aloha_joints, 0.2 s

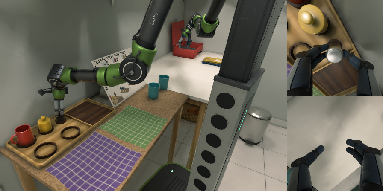R joints 54 35 67 36 -106 61, 501 -679 250, 19 -22 -96, -38 -92 14, 56, tips 0 -37 145, 12 36 147, -12 36 147. L joints 28 11 72 33 -57 111, 552 425 68, 6 12 -99, 90 -44 0, 30, tips 0 24 145, 12 -24 147, -12 -23 146. Torso joints 785. Base. Camera -248 739 592, 56 -68 -47, -76 -65 5
[0.488, 0.195, 1.260, 0.580, -0.991, 1.939, 0.24, 0.000, 0.024, 0.145, 0.012, -0.024, 0.147, -0.012, -0.023, 0.146, 0.936, 0.607, 1.171, 0.627, -1.847, 1.065, 0.44, 0.000, -0.037, 0.145, 0.012, 0.036, 0.147, -0.012, 0.036, 0.147, 0.785, 0.000, 0.000, 0.000]

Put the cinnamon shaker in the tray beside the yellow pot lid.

[0.488, 0.194, 1.260, 0.581, -0.990, 1.939, 0.27, 0.000, 0.026, 0.145, 0.012, -0.026, 0.147, -0.012, -0.026, 0.146, 0.936, 0.607, 1.172, 0.627, -1.847, 1.065, 0.44, 0.000, -0.038, 0.145, 0.012, 0.035, 0.147, -0.012, 0.035, 0.147, 0.785, 0.000, 0.000, 0.000]
